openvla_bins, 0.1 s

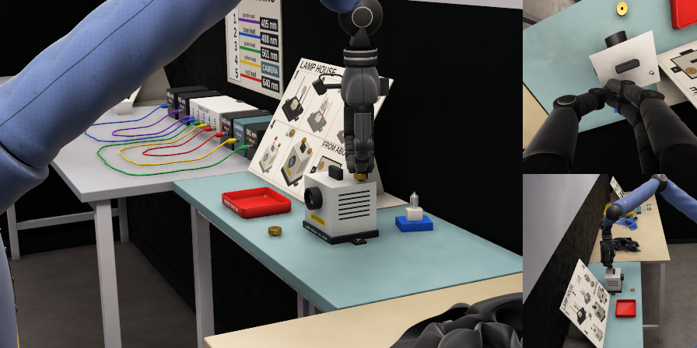R 180 -22 1581, 3 97 26, 2 -26 97, 0, tips 0 -5 174, 15 4 177, -15 3 177. Base. Camera 525, -3 -97 -25

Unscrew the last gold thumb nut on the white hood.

128 128 128 128 92 118 0 128 128 128 128 128 128 128 128 128 128 128 128
